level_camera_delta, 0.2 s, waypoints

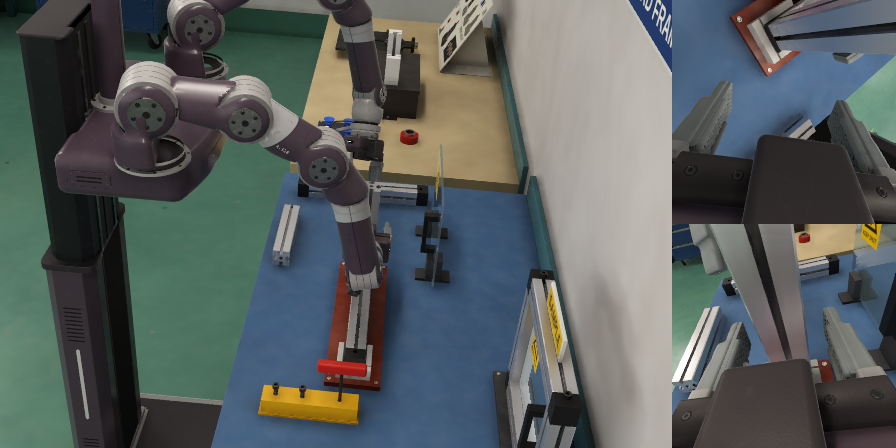R 130 1039 1550, 8 19 98, 100 1 -8, 72. L 109 1014 1660, -6 85 -52, -67 -43 -61, 94. Base. Camera 1191, 3 55 83, 100 -6 0

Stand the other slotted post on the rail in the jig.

R500500499500500500500 L500500500 B500500500
